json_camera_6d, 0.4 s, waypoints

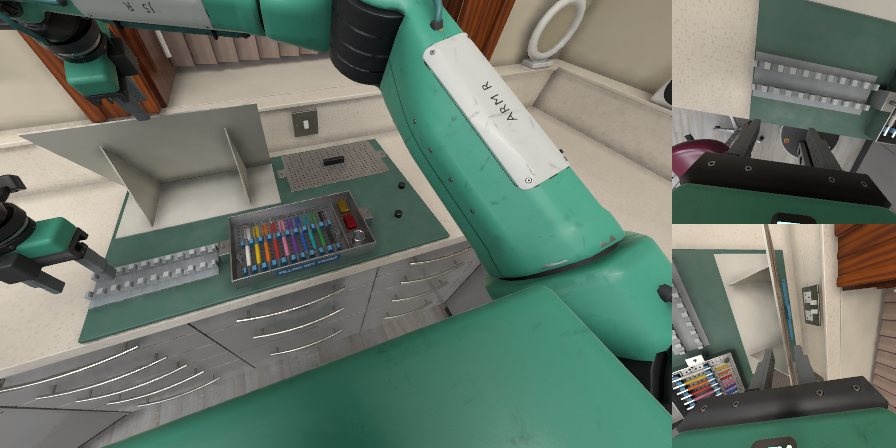R -358 -216 435, -16 19 97, -28 -95 14, 29. L -433 93 409, 0 63 78, 95 -24 20, 68. Base. Camera 510, 0 -63 -77
{"right": {"position": [-0.358, -0.216, 0.435], "rotation": [-0.948, 0.249, -0.200, -0.279, -0.951, 0.138], "gripper": 0.029}, "left": {"position": [-0.433, 0.093, 0.409], "rotation": [-0.314, -0.738, 0.597, 0.949, -0.242, 0.201], "gripper": 0.068}, "base": [0.000, 0.000, 0.000]}

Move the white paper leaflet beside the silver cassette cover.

{"right": {"position": [-0.365, -0.217, 0.437], "rotation": [-0.952, 0.236, -0.195, -0.263, -0.956, 0.128], "gripper": 0.029}, "left": {"position": [-0.431, 0.093, 0.408], "rotation": [-0.314, -0.738, 0.597, 0.949, -0.242, 0.201], "gripper": 0.068}, "base": [0.000, 0.000, 0.000]}
